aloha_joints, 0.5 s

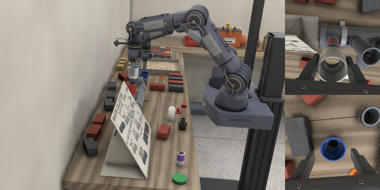R joints 32 58 -15 44 -3 65 -38, 534 -578 94, 0 0 -100, 0 -100 0, 71. L joints -25 44 -11 68 -12 74 20, 559 84 289, 0 0 -100, 0 -100 0, 51. Torso joints 563. Base. Camera 415 1753 859, 5 -92 -38, -100 -7 5
[-0.433, 0.771, -0.188, 1.185, -0.210, 1.298, 0.355, 0.47, 0.555, 1.020, -0.262, 0.774, -0.052, 1.136, -0.655, 0.65, 0.563, 0.000, 0.000, 0.000]

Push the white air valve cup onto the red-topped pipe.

[-0.421, 0.798, -0.189, 1.217, -0.210, 1.238, 0.358, 0.38, 0.579, 1.086, -0.255, 0.751, -0.048, 1.091, -0.660, 0.65, 0.563, 0.000, 0.000, 0.000]
